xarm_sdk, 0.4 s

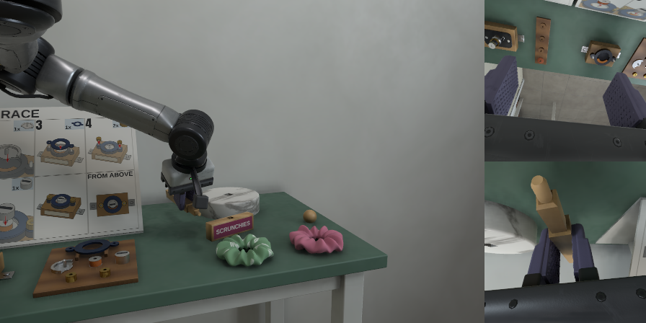R 440 -451 68, 51 2 -86, -22 97 -10, 17. L 446 87 332, 0 0 -100, 0 -100 0, 94. Camera -355 -331 298, 94 -30 -18, -30 -95 -1
right.set_servo_cartesian([440.4, -451.3, 68.1, -173.3, 29.8, -164.0])
right.set_gripper_position(151)
left.set_servo_cartesian([445.6, 87.3, 332.3, 180.0, 0.0, 0.0])
left.set_gripper_position(850)

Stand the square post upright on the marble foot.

right.set_servo_cartesian([443.0, -460.6, 84.1, -168.0, 29.9, -152.7])
right.set_gripper_position(0)
left.set_servo_cartesian([445.7, 87.2, 332.3, 180.0, 0.0, 0.0])
